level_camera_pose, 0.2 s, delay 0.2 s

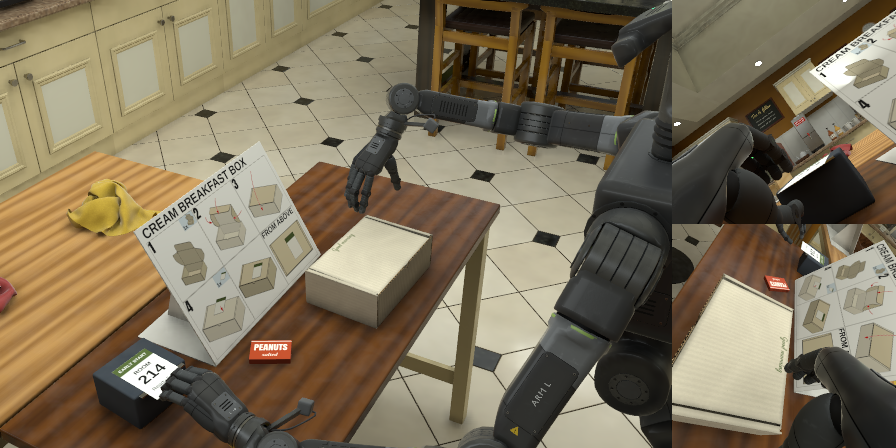R 91 815 1421, 9 100 4, -74 9 -67, 96, tips 15 -12 123, 21 106 124, 4 106 126, -13 107 122, -28 103 103. L -259 889 886, -71 50 50, 41 87 -29, 30, tips 15 -24 124, 21 -69 125, 4 -69 125, -12 -70 121, -27 -72 109. Base. Camera 969, 0 53 85, 100 1 0
R523704605509600504426509433096t500500500i500500500m500500500r500500500l500500500 L435722471429550550541587471030t500500500i500500500m500500500r500500500l500500500 B500500500

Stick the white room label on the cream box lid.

Rl500501499 L434722473430550550541587471024t500497500i500503500m500505500r500504500l500504500
